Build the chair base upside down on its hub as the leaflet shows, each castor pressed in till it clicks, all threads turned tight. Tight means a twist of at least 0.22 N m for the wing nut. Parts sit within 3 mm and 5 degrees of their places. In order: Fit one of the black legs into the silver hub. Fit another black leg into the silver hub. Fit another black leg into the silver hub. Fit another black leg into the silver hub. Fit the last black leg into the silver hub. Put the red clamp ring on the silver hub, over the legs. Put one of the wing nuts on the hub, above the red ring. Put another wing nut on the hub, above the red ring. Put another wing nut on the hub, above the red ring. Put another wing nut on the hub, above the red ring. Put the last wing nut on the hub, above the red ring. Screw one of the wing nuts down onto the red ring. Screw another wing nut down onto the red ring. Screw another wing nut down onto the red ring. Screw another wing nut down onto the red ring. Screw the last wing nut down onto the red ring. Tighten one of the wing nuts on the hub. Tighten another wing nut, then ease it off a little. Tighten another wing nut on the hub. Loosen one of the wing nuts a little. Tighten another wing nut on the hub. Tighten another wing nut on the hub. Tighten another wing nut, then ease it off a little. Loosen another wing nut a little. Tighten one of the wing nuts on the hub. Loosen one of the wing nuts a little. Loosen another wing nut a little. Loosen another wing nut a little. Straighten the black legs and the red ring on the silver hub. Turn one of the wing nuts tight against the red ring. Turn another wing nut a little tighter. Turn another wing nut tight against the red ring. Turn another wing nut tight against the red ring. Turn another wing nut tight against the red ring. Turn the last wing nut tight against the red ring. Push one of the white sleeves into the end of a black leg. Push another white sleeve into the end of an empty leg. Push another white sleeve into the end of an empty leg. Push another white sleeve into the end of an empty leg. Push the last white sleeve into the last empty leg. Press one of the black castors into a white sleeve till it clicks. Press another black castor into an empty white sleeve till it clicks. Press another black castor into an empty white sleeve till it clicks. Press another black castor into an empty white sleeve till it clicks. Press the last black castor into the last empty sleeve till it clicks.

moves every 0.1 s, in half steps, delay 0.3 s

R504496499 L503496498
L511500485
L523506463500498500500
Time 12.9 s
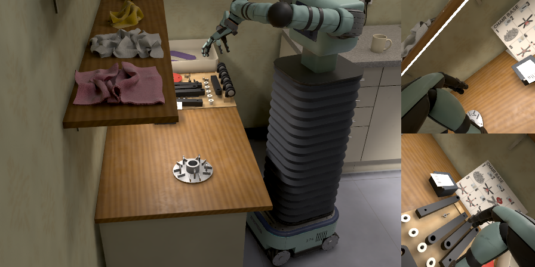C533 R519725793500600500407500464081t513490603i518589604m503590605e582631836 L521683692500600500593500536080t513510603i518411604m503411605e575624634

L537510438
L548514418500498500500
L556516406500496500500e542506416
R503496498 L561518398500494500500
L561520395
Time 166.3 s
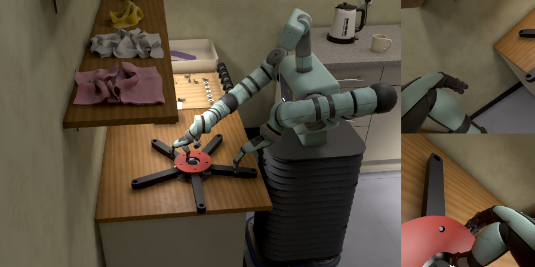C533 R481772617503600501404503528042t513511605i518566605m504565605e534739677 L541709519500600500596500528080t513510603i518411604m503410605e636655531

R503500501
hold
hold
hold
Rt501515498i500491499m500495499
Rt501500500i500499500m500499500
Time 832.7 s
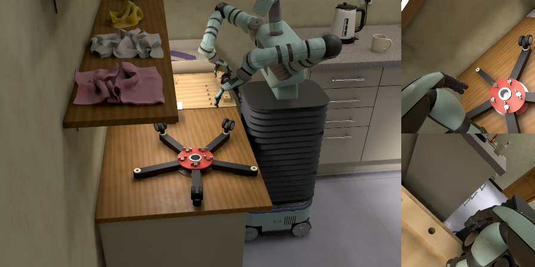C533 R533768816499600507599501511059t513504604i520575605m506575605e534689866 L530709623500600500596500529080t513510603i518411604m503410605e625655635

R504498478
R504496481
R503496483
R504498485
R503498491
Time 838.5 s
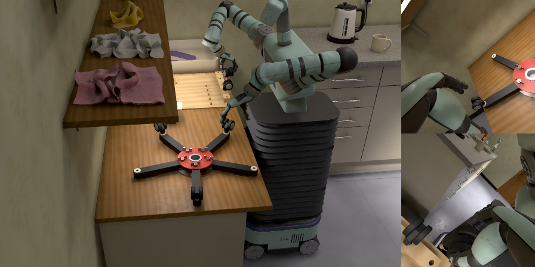C533 R539740768499600506599501511039t513513604i520563605m505566605e538675824 L534708586500600500596500529080t513510603i518411604m503410605e630655598

B499569500
B499571500
B500571501
B500571501
B499571500
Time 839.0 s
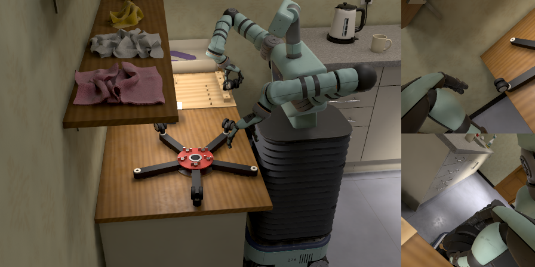C533 R543740732499600507599501511039t513513604i520563605m505566605e543675788 L539709549500600500596500529080t513510603i518411604m503410605e634655562

B499570500
B500569500
B500567500
B499564500
B499561500
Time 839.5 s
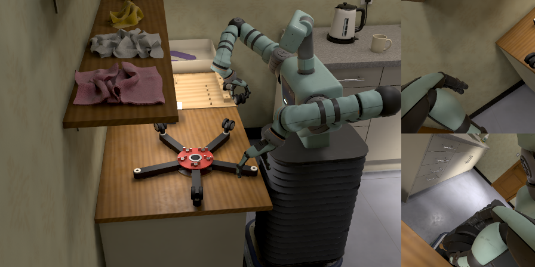C533 R548740692499600507599501512039t513513604i520563605m505566605e547675748 L544709509500600500596500529080t513510603i518411604m503410605e639655522

B500558501
B500554501
B500549500
B500544500
B500539500
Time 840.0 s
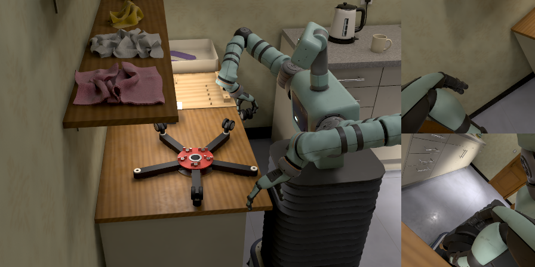C533 R552740656498600507599501512039t513513604i520563605m505566605e551675713 L548709474500600500596500529080t513510603i518411604m503410605e643655487

B499534500
B499529500
B500523500
B500517500
B500510500
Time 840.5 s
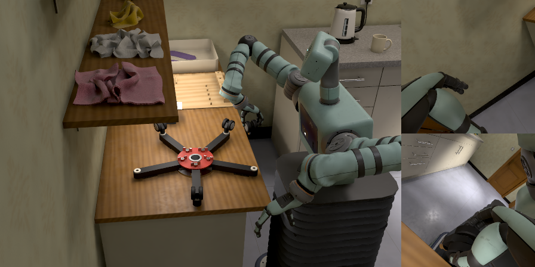C533 R555740633499600507599501512039t513513604i520563605m505566605e554675690 L551709450500600500596500529080t513510603i518411604m503410605e646655463

B500504500
hold
hold
hold
hold
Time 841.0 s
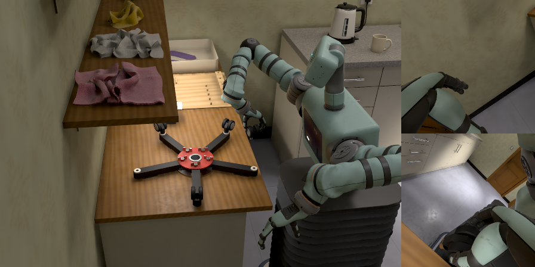C533 R556740624499600507599501512039t513513604i520563605m505566605e555675682 L552709442500600500596500529080t513510603i518411604m503410605e647655455

R504502488498486501500
R507508475498468501500
R508512466496454501500
R508514456493444500500
R510516452493436500500
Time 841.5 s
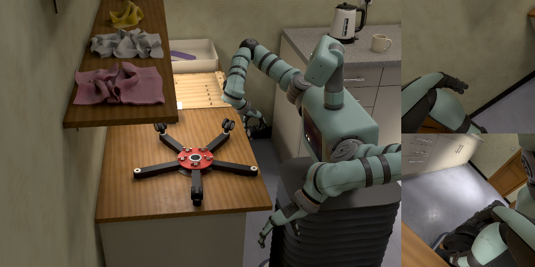C533 R556741624498600506599501516039t513513604i520563605m505566605e554675680 L552709442500600500596500529080t513510603i518411604m503410605e647655455

R510518452494434499500
R508516456494444499500
R508516463494452499500
R508530473496462501500
R506544481496472501500
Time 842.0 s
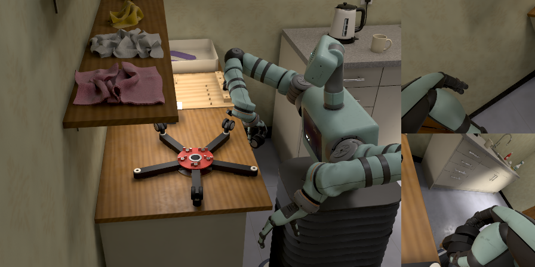C533 R558745613496600501580503561039t513513604i520563605m505566605e537680662 L552709442500600500596500529080t513510603i518411604m503410605e647655455

R503546491497484499500
R501540497499494498500
R501522502
R504504502498500501500
hold
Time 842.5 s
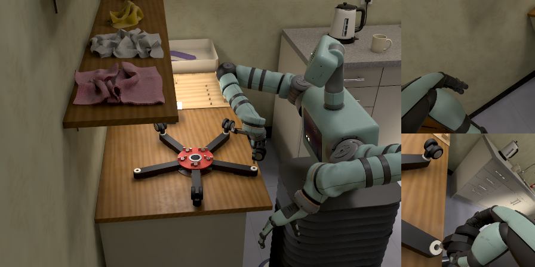C533 R559756604498600496551504586039t513513604i520563605m505566605e530690649 L552709442500600500596500529080t513510603i518411604m503410605e647655455

R501498502
R501498502500498500500
R502498506499496498500
R500500510499494496500
R500502507499496496500
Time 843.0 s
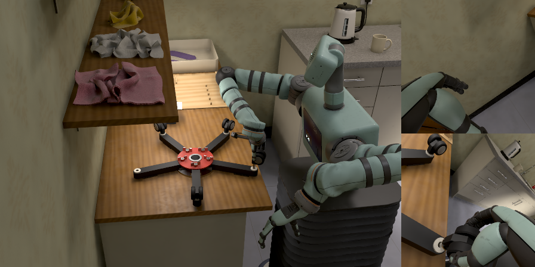C533 R559759604498600496550505587039t513513604i520563605m505566605e529693648 L552709442500600500596500529080t513510603i518411604m503410605e648655455

R502504503
hold
hold
hold
Rt503539486i498480495m500481494
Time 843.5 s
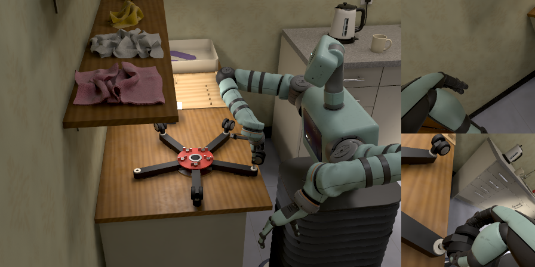C533 R559760605501600495547504588039t513513604i520563605m505566605e530694650 L552709442500600500596500529080t513510603i518411604m503410605e647655455

R501498502t503541483i497479494m500479493
R501502502t504543482i497476493m500478492
R501506502
R501506502
R502506503
hold
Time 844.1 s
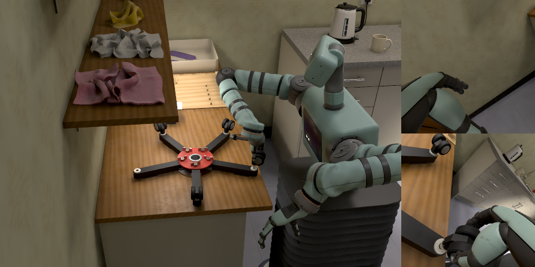C533 R559761605501600495547504588039t513514604i519563605m506566605e530694650 L552709442500600500596500529080t513510603i518411604m503410605e647655455

hold
hold
R501504502501498502500
R500512500502496503500
R500514500
R503514501
